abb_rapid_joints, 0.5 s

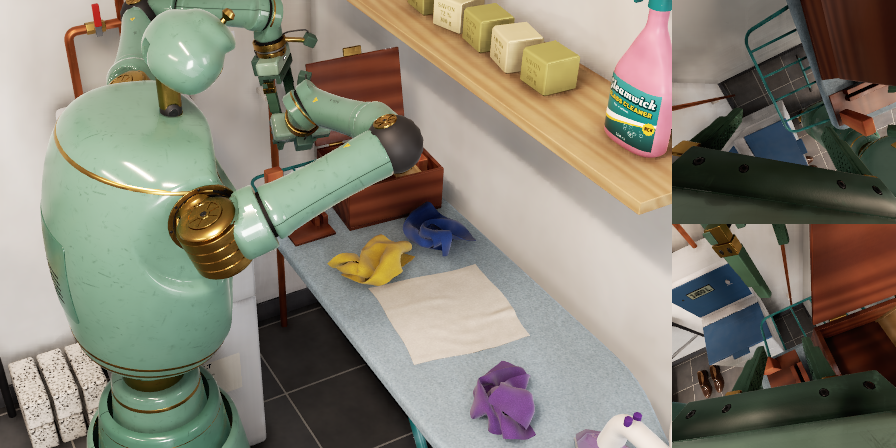R joints 120 8 -100 113 -110 46 24, 381 161 1027, 13 65 -75, 98 -19 0, 50. L joints 130 75 -104 125 136 -106 50, 418 310 1031, 14 -10 -98, -57 -82 0, 110. Torso joints 264. Base. Camera -237 -1411 2016, 33 74 -58, 91 -42 -1
T_ROB_R: MoveAbsJ [120.4,8.1,-99.8,113.3,-110.3,45.8,24.0], vmax, fine, tool0;
T_ROB_R: g_MoveTo 49.8;
T_ROB_L: MoveAbsJ [130.2,74.6,-103.5,125.4,136.1,-106.4,49.6], vmax, fine, tool0;
T_ROB_L: g_MoveTo 110.0;
Set_torso [264.0];
Set_base [0.0,0.0,0.0];

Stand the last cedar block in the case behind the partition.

T_ROB_R: MoveAbsJ [116.5,7.6,-100.1,116.2,-105.9,42.1,12.6], vmax, fine, tool0;
Set_base [0.2,-0.1,0.0];
